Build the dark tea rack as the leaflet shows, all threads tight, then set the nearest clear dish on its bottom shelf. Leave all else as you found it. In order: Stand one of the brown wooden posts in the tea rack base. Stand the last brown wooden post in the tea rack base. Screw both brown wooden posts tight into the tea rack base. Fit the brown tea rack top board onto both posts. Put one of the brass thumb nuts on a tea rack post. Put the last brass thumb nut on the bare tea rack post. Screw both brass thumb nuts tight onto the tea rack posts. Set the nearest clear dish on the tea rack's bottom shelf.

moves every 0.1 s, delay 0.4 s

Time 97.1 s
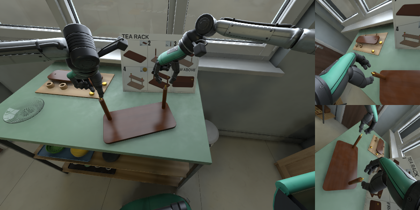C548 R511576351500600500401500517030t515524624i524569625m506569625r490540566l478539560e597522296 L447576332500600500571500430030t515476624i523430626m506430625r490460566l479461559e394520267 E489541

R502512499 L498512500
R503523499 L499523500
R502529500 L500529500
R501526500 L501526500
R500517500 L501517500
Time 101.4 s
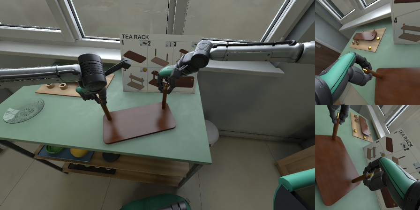C548 R512590350500600500426500567009t513535623i525559625m506558625r490543556l478542551e600520293 L447590332500600500571500430009t515466623i525442625m505440624r490458556l478458551e394526268 E489541

hold
hold
Rt508523491i497484494m500494497 L500500500
R500499499500502500500
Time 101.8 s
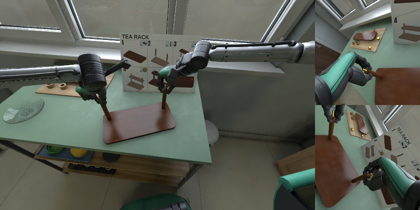C548 R512590350500600500428500569007t513535624i526560625m505554624r490543556l478542551e600520293 L447590332500600500571500430010t515466624i524442625m505440625r490457556l478458551e394526268 E489541

R500499499500506500500
R500500499500509500500
R499500500500511500500
R499499500500511500500
R500499500500511500500
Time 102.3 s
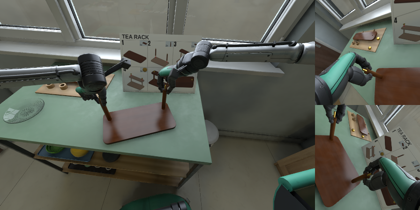C548 R512590350500600500428500569007t514535624i524561626m505554624r490543556l478542551e600520293 L447590332500600501571500430010t515466624i523442625m505440624r490457556l478458551e394526268 E489541

R500500500500511500500
R500500500500511500500
R499499500500509500500
Rt510523491i496483493m501496498
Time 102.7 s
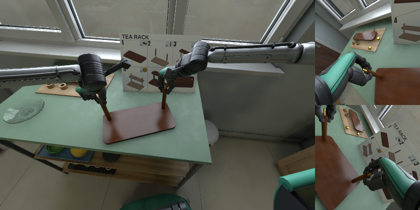C548 R512590350499600500438500578007t513535624i524560626m505554625r490543556l478542551e600520293 L447590332500600501571500430010t515466624i523442625m505440624r490457556l478458551e394526268 E489541

hold
hold
Rt505513495i498490496m500499499 Lt502487496i499507498m500506498
Rt500501500i500499500m499500500 Lt500499500i500501500m500501500
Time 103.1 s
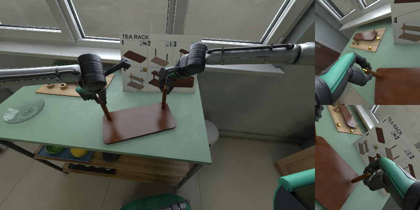C548 R512590350499600500449499586006t513535623i524561626m505552624r490543556l478542551e599520294 L447590332500600501571500430010t515466624i523442625m505440624r490457556l478458551e394526268 E489541

Rt499499500i501501500m500501500 Lt500501500i500499500m500499500
Rt500499500i500501500m500502500 Lt500501500i500498500m500498500
R499500499t501499500i500502500m500503500 Lt500502500i499498500m500498500
Rt501498500i500502500m500503500 Lt501502500i500497500m500498500
Rt501492500i500506500m500513501r500499502l500499502 Lt501505500i500493500m500494500r500501502l500501501
Rt501492500i500504499m500515501r500498506l500499503 Lm501494500r500500504l501502505
Rt501496500m500513501r500499504l501497504 L500499500t500504500m501496500r500501504l500502504
Rt501502501i500497500m500502501r500498508l501498507 Lt500499500i500502500m501501500r500502508l501502507
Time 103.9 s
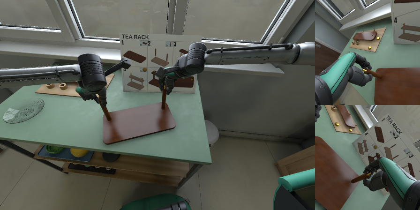C548 R512589350499600500451500587011t513533624i524563626m506554623r490543556l478542551e599520294 L447590332500600500571500430015t514468624i524440626m505437625r490457556l478458551e394526268 E489541

R499499499t501506501i500496501m500497501r500499506 L499499499t500495501i500506500m501505500
R497499498500501500500t501506500i500496500 L498499498t500496501
Rt501506500i500493500m500495500 L498499498t500496500i500506500m500505500
Rt500505500i500493500m500495500 Lt500494500i500506500m500505500
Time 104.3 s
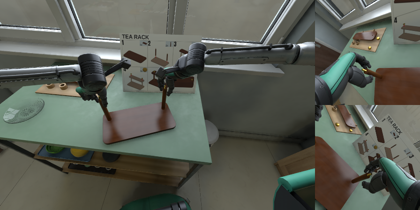C548 R511590350499600500451500587027t514525624i524568625m506568625r490541560l478540554e599520294 L447590332500600500571500430026t515473624i524433626m506431625r490457559l478460554e394526268 E489541

Rt500499500i500494500m500495500 Li500501499m500505500
Rt500499500i500498500m500495500 Lt500500499m500505500
Rm500495500 Lt501492497i499507498m500503498
Rt501509498i499494498m500498499 Lt502484494i498512497m499506496r500500497l500499498
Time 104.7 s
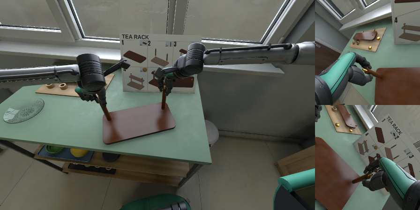C548 R511589350499600500451499587017t515531625i524563626m506565625r490540566l479539560e598520294 L447589332500600500571500430016t515469625i524439626m507436625r490460566l479461559e394526267 E489541

R500499499t502518495i498490497m500495497r500500497l501500498 Lt502480494i498512497m499507496l501500497
Rt502522493i498489496m500493496l501500497 Lt502481494r500500497l501500497
Rt502520493r500500497 Lr500500497l501499498
Ri498489496m500492496r500500497l501500497 Lr500500497l500500498
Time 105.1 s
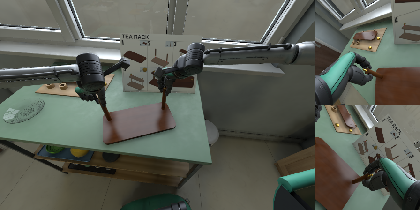C548 R511589350499600500451499587014t515530625i524559626m506560626r490540566l479539560e598520294 L447589332500600500571500430013t515468624i524440625m507440626r490460566l479461559e394526267 E489541

Rr500500497 Ll500500498
Ri497489496l501500497 Lr500500497l500500498
Rr500500497
R500499500m499491496l500500498 Lr500499497l500499498
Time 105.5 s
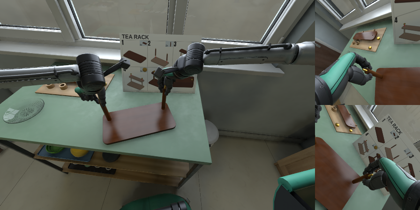C548 R511589349499600500452500587010t515534625i525558626m506560625r490540563l479539557e598520294 L447589332500600500571500430010t515466624i524442626m506440625r490460562l479461556e394526267 E489541

hold
R500499500500502500500r500501498l500501499e498497501
R500499500500505500500e497494501 Lr499499499l500499499
R500499500500508500500e497498502
R500499500500509500500r500501498l500501499
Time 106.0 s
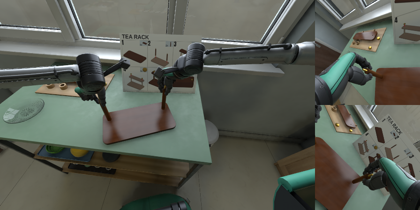C548 R511589349499600500451500587010t515534624i524557626m506560625r490540559l479539553e598520294 L447589332500600500571500430010t515466624i524442626m506440625r490459558l479460553e394526267 E489541

R500500499500509499500 Li497511496r500499499l500499499
R500499499500508499500 Lt503481493i497512496m500507497
R500499500500508500500r499502499l500501499 Lt503480493m500508497r500499499
R501499500500509500500
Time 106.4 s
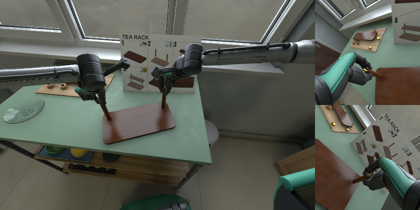C548 R510589350499600500457499590010t514534624i524557626m506560625r490541558l479540553e597519295 L447590332500600501571500430010t515466624i525442626m506440625r490458557l478459552e394526267 E489541

R500499500500509500500t505520493i497489496m500490496 Lt503478491i497513494m500509496
R500499500500509500500t506523491i497488495m500489495 Lt504475490i497515494m500510496
R500499500500509500500t507526490i497487495m500487494
R501499499500508500500t508526490
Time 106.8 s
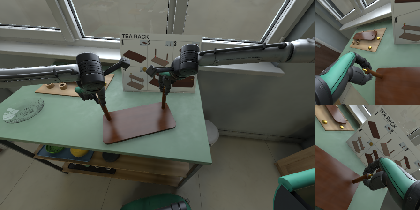C548 R510589349499600500469500595009t513534624i524557626m505560625r490542556l478541551e596519296 L447589332500600500571500430010t515466624i524442626m506440625r490457556l478458551e394526267 E489541

R500499500500507500500t509526490 Lm500510495
R500499500500505500500e495494502
R500499500500504500500e497495501
R500499500500503499500
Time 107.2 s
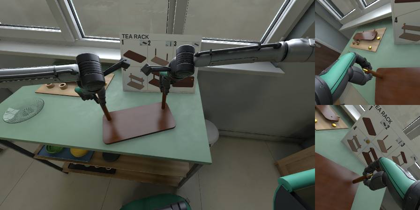C548 R510589349499600500481500598008t511534624i525556625m506560625r490543556l478541551e594519297 L447589332500600500571500430010t515466624i525442626m506440625r490457556l478458551e394526267 E489541

R500500500500499500500t511526489
hold
hold
hold
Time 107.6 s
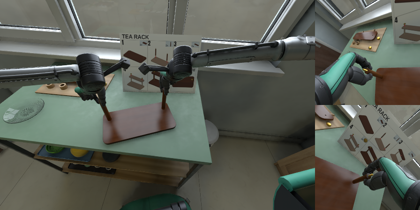C548 R510590349499600500488500599008t511534624i525555625m506560625r490543556l478541551e592518298 L447590332500600500571500430010t515466624i525442626m507440625r490457556l478458551e394526267 E489541

R500499499500501500500t512526489i496487494m499486493
hold
R500499500500504500500
R500499500500507500500
R500499500500509500500
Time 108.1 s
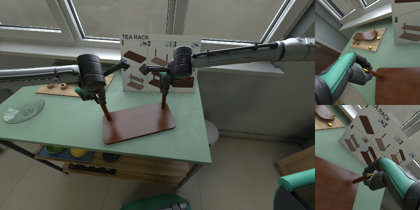C548 R510590350499600500486500599008t511535624i525555625m506560625r490543556l478541551e592518298 L447590332500600500571500430010t515466624i525442626m507440625r490457556l478458551e394526268 E489541

R500499500500508500500t498520492i497490496m500486493
R500499500500505500500t493518493m500492497
R501499499
Ri497488496
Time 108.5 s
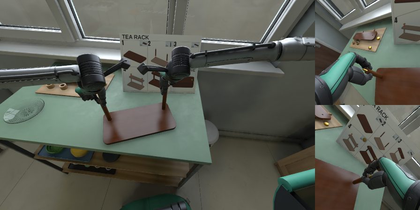C548 R510590349499600500492500600000t525542622i524552624m505556624r490543556l478541551e591518299 L447590332500600500571500430010t515466624i525442626m507440625r490457556l478458551e394526267 E489541

Rt495517492i497487495m500497499
R501500500t496516492 L499499500t503481493i497511496m499507497
R501495500t495508496i499493497m501502500r500499502l500499501 L499494500t501493498i499504499m500503499
R502488500t493492501i501506500m501512503r500499503l501498506 L499487499t500501500i500499500m500499500
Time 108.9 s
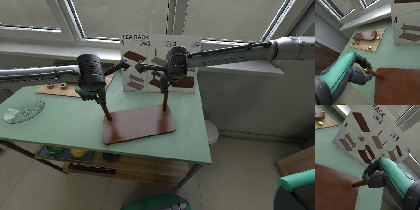C548 R510589350499600501499499600000t523545622i523554625m505550621r490543556l478541551e590518300 L447590332500600500571500430010t515466624i525442626m507440625r490457556l478458551e394526268 E489541

R501477499499500499500t493481503i501513501m501519504r500498508l501498505e502488496 L499475499t500501500i500499500e499495498
R500470498t495481502i501514500m500517503r500499505e501485496 L499468499t500501500i500498500m500498500e499487497
R500474499t497485502l500500502 L500473499t500502500i500498500m500497500
R500483500t499494500r500500502l500500502 L500483500t500507500i499491500m500492500r500501504l500502503
R500491500i500502500 L501491501t501508500i499490499m500492500l500501503
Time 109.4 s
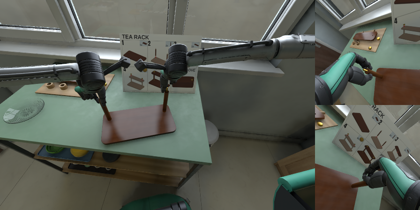C548 R510587350499600500499499600000t520544622i523555625m506553622r490542558l478540552e590518299 L447588332500600500571500430012t514467625i525442626m507440625r490457556l478458551e394525267 E489541

Rr500500502l501500502 L500496501i499493499m500495500r500502507l501502506
R500498500r500500502 L500498500r500501504l501501503
Rl500500502 Ll501502504
Rr500499501l500500501 Lr500500502l501501503
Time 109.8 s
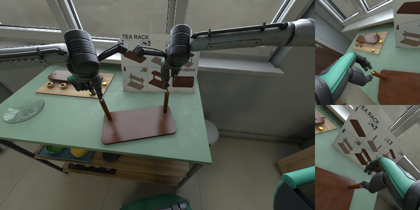C548 R510578350500600500499500600029t515524624i524568625m506569625r490541563l478539557e590513298 L447577332500600501571500430018t514470625i525438626m507436625r490458556l478458551e393521266 E489541

Lr500500502
Lr500500502
Lr500500502l500500501
hold
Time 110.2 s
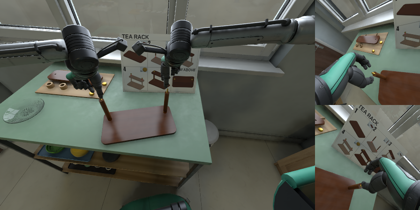C548 R510576350500600500499500600030t515524624i524569625m506569625r490541565l479539559e591513298 L447576332500600500571500430030t515476624i524431625m507431625r490459562l479461556e394521266 E489541

R500500499500498500500
R500500499500496500500
R501499498500491500500 L500500500500501501500
R501499498500487500500
R501499497500484500500 L501499499500502500500
R501500497500483500500 L501499499500502500500
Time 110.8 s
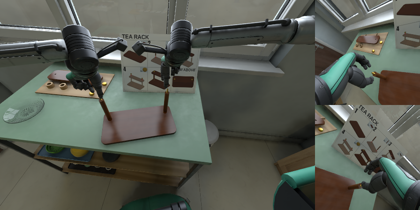C548 R510576349500600500498500600030t515524624i524569625m506569625r490540566l478539560e591513298 L447576332500600500571500430030t515476624i524431625m507431625r490459566l479461559e394521266 E489541

R501500497500482500500e511501492 L500499500500503500500
R501499497500482500500 L500500500500503500500
R502499497500482500500 L500500500500504500500
R501499497500482501500 L500499500500504500500
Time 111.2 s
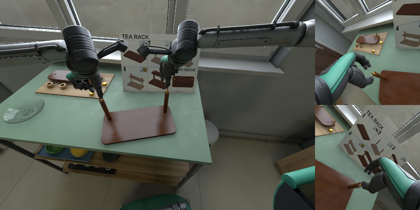C548 R511576349500600500481501598030t515524624i524569625m506569625r490540566l478539560e594514296 L447576332500600500570501429030t515476624i524431625m507431625r490459566l479461559e393521266 E489541

R501500497500482501500 L500499500500504500500
R502500497500482500500 L501499500500504500500
R502500497500482500500 L501500500500505500500
R501499498500482500500 L501500500500505500500
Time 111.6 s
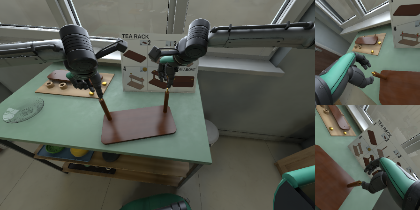C548 R511576347501600500457501590030t515524624i524569625m506569625r490540566l478539560e599515293 L447576332500600500567500426030t515476624i524431625m507431625r490459566l479461559e393521265 E489541

R501499497500482500500 L500500500500504500500
R501499497500482500500 L500500500500503500500
R502500497500482500500e503502499 L500500500500503500500
R501500497500482500500
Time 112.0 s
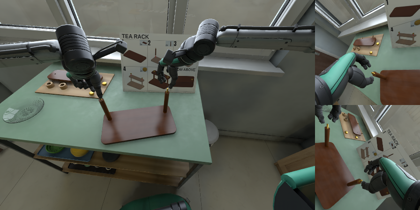C548 R512576346500600500436500577030t515524624i524569625m506569625r490540566l478539560e602517290 L447576332500600500562500422030t515476624i524431625m507431625r490459566l479461559e392521264 E489541

R501500497500483500500 L500499499500502500500
R501500497500485500500
R501500498500489500500
R500499499500493500500
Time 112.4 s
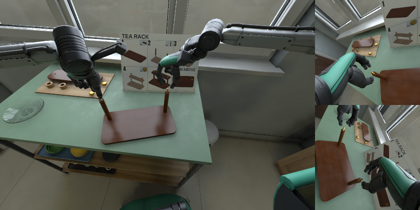C548 R512576345500600500418500558030t515524624i524569625m506569625r490540566l478539560e604519289 L447576332499600500558500419030t515476624i524431625m507431625r490459566l479461559e391521263 E489541

hold
R500500500499499500500
L500500500
hold
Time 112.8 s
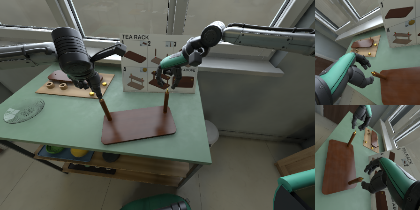C548 R512576344500600500408500540030t515524624i524569625m506569625r490540566l478539560e604521290 L447576332499600500557500418030t515476624i524431625m507431625r490459566l479461559e390521263 E489541

hold
hold
R501505498 L500505500500501500500
R502512498 L500512500
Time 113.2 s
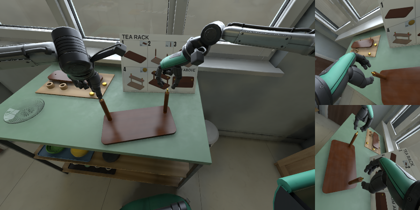C548 R512576344500600500407500537030t515524624i524569625m506569625r490540566l479539560e604521290 L447576332499600500557500418030t515476624i524431625m507431625r490459566l479461559e391521263 E489541

R502523498 L500523500
R502529500e500505501 L500529500
R501526500 L501526500
R500515500 L501517500
R500508499 L500508499
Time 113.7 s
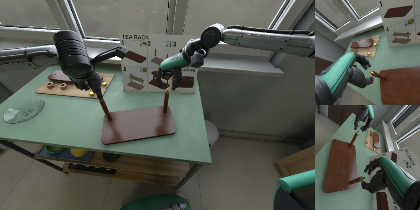C548 R513579344500600499407501537030t515524624i524569625m506569625r490540566l478539560e604522290 L447579332500600500556500417030t515476624i524431625m507431625r490459566l479461559e390522263 E489541

R500504499 L500503499
L500501499
L500501500
R500500500
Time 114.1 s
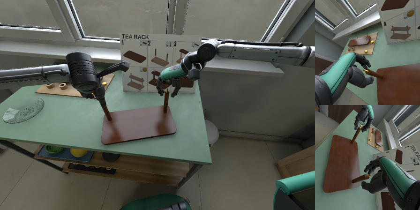C548 R513588343500600499407501537030t515524624i524569625m506569625r490540566l478539560e604524290 L448588332499600500556500417030t515476624i524431625m507431625r490459566l479461559e391527264 E489541

hold
hold
R501500502t500504500i500495500m500495500 Lt500495500i499504500m500504500
R502500503 L499499500e499496499
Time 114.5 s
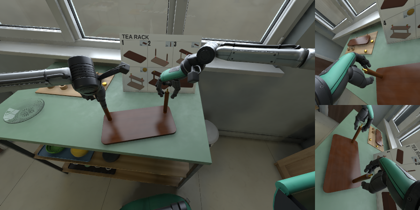C548 R513589343500600500407500537030t515524624i524569625m506569625r490540566l478539560e604525291 L448590332499600500556500417030t515476624i524431625m507431625r490459566l479461559e391527264 E489541

Rt500504500i500495500 Lt500495500i500504500m500504500
Rt500504500i500495500m500495500 Lt500495500i500504500m500505500
R500499500i500495500 Lt500496500i500504500
Rt500503500i500499500m500495500 Lt500496500i500504500m500505500
R500500500t500503500m500495500 Lt500495500i500504500m500505500
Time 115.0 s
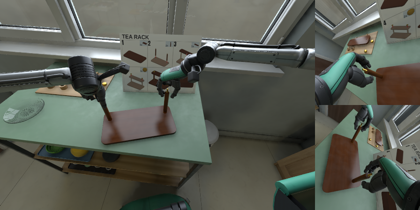C548 R513589344500600499407500537024t515527624i524566625m506566625r490540566l479539560e604525291 L447590332500600500556500417024t515473625i524434625m507434625r490459566l479461559e391527264 E489541

Rt500504500m500495500 Lt499500500i500504500
Rm500495500 Lt500498499i499500500m499501500
Rt500499500i500498500m500499500 Lt501488496i499504498m499505497r500500499l500499499
Rt501507498i499494498m500497498r500500499l500500499 Lt502478492i499508497m499509495r500500497l501500497
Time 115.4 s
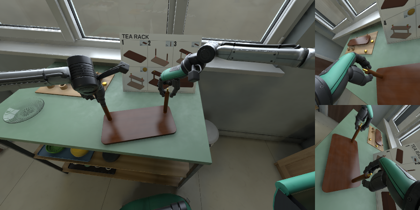C548 R513589344500600499407500537017t515530624i524563626m506561625r490540566l478539560e604525291 L447589332500600500556500417016t515469625i524438625m507438625r490459566l479461559e391526264 E489541

Rt501515495i498490497m500493496r500500497l501500497 Lt503473490i498511496m499512494
Rt502521492i498488496m500490495 Lt502475490i498511496r500500497l501500497
Rt502516495i498491497m500493497r500500497l501501497 Lr500500497l501500497
Ri498490497r500500497l501501497 Lt502480493i498510497m500510496
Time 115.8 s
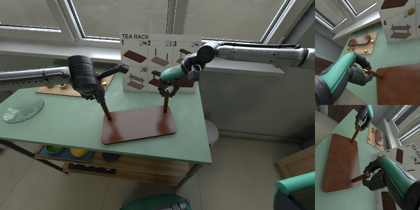C548 R513589344500600499407500537013t515532624i524563626m506557626r490540566l478539560e604525291 L447589332499600500556500417012t515467624i523440625m506440625r490459565l479461559e391526264 E489541

Lt502484495i499508498m501508497r500500497l500500498
Rt501512496i499492497m499496498l500500499 Li499508497l500500498
Rt500504499i500497499m500499499r500500501l500500501 Lt501484494r500499497
Rt500499500i500501500m500501500 Lt501483494i498508497l500499498
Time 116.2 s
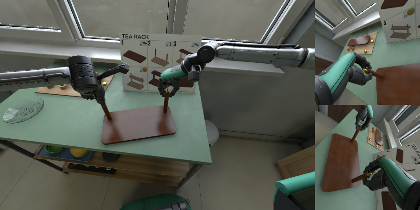C548 R513589344500600499407500537008t515535624i524562625m506554624r490540562l479540556e603525291 L447589332499600500556500417010t515465624i524440625m505441625r490460561l479461555e391526264 E489541

Rt500499500m501502500
Rt500498500i499502500m500502500 Lr499499498
Rt500498500i500502500m500502500
Rm500502500 Lr500499499l500499499
Ri501500500
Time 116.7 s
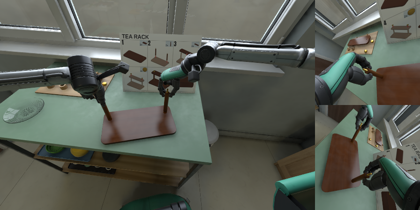C548 R513589344500600499407500537011t515533624i524563626m506555624r490540562l479540556e604525291 L447589332499600500556500417011t516466624i524440625m506441625r490459558l479460552e391526264 E489541

Rt500501500i500498500
R500500498
R499500497
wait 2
Rt501501499
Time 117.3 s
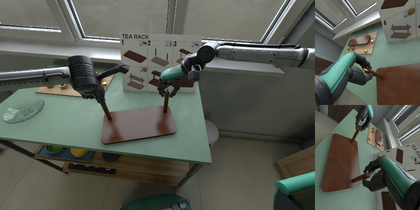C548 R513589344500600499407500537015t515531624i524565626m506558624r490540562l479540556e604525291 L447589332499600500556500417011t516466624i524440625m506441625r490458556l478459551e391526264 E489541

Rm500499500
Rt501500500i500496500m500502501r500500504l500499504
Rt500498501i500494500
Ri500494500
Rt500504499i499497498m500498499
Rt501513496i498494497m499494497r500501498l500501498
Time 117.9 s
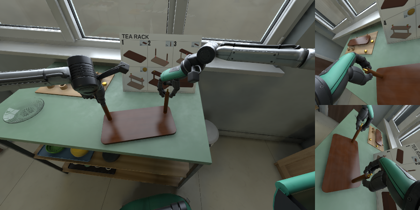C548 R513589344500600500407500537014t515531624i524563626m506558624r490540562l479540556e604525291 L447589332499600500556500417011t516466624i524440625m506441625r490458556l478459551e391526264 E489541

Rt501512497m499494498r500500497l501500497
Rt501511497l501500497
Rt502513496i499492497m500495498r500500497l501501498
Rt502515495i498491497m500494498r500500497l501500498
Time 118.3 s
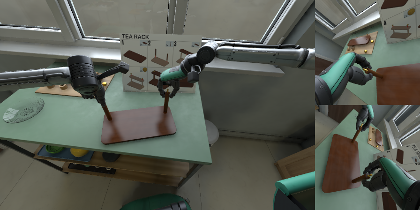C548 R513589344500600499407500537014t515531624i524560626m506559625r490540566l479539560e604525291 L447589332499600500556500417011t516466624i524440625m506441625r490458556l478459551e391526264 E489541

Rl500500498
Rt502516495i498490497r500500497l500500498
R500499500501501500500l500500498
R500499500501504500500
R500499500500506500500m500494497r500501498l500501498
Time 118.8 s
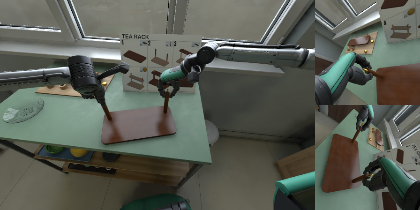C548 R513589344500600499407500537010t515533624i524560625m506557624r490540561l479540555e604525291 L447589332499600500556500417011t516466624i524440625m506440625r490458556l478459551e391526264 E489541

R500499500500508500500
R500499500500508500500
R500499500500509500500r500501499l500501499 Lt500484494r499499499l500499500
R500499500500509500500
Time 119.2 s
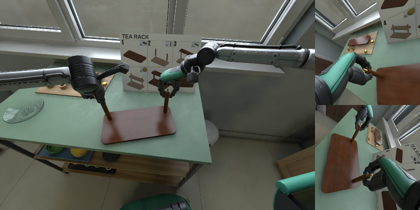C548 R513589344500600500408500540010t515533624i524560625m506557625r490540559l479540553e604525290 L447589332499600500556500417011t516466624i524440625m506440625r490458556l478459551e391526264 E489541

R500499499500509500500
R500499499500508500500m500493497r499501499
R500499500500508500500
R500499500500509500500
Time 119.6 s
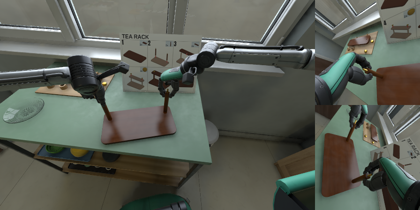C548 R513589344500600500414500551010t514533624i524559625m506557625r490541557l478541552e604524290 L447589332499600500556500417011t515466624i524440625m506441625r490457556l478458551e391526264 E489541

R500499500500509500500t505518494i498490496m499491496r500501499
R500499499501509500500t506516495i498491497m499492496e499495500
R500499499501508500500t506518494m499491496
R500499499500508500500t507520493i497489496
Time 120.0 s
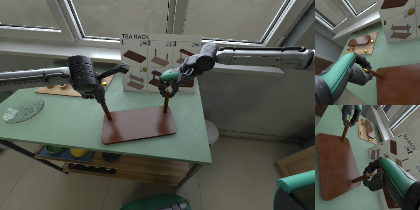C548 R513589344500600500420500560010t512533624i524559625m506557625r490542556l478542551e604523290 L447589332499600500556500417011t515466624i524440625m506441625r490457556l478458551e391526264 E489541

R500499500500509500500t507523491i497488495m500491495
R500499500500509500500t508522491
R500499500500509500500
R499499499500508500500i497487495
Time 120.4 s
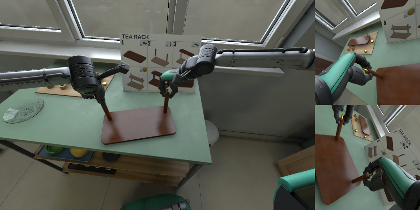C548 R513589344500600500428500569009t512534623i524559625m505556624r490543556l478542551e604522290 L447589332499600500556500417011t515466624i524440625m506441625r490457556l478458551e391526264 E489541

R499498499500506500500
R499498499500504499500
R499499499500503499500t509522492
R499499499500503500500 Lt500482494i498509497m499509496
